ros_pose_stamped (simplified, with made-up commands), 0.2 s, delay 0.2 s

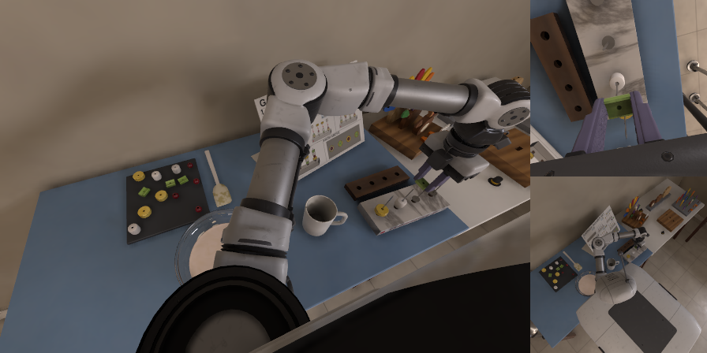R 392 -530 162, 0 1 -100, -100 4 0, 27. Base. Head -22 52. Camera 240 -29 606, 57 -23 -79, -38 -93 0
pose: {position: {x: 0.3916, y: -0.5305, z: 0.1617}, orientation: {x: -0.693, y: 0.721, z: 0.003, w: 0.004}}
gripper: {position: 0.0272}
base: {forward: 0.0000, left: 0.0000, turn_left: 0.000}
head: {pan: -0.385, tilt: 0.908}

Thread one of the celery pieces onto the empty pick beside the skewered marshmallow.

pose: {position: {x: 0.3928, y: -0.5745, z: 0.1611}, orientation: {x: -0.693, y: 0.721, z: -0.002, w: 0.003}}
gripper: {position: 0.0248}
base: {forward: 0.0001, left: 0.0000, turn_left: 0.000}
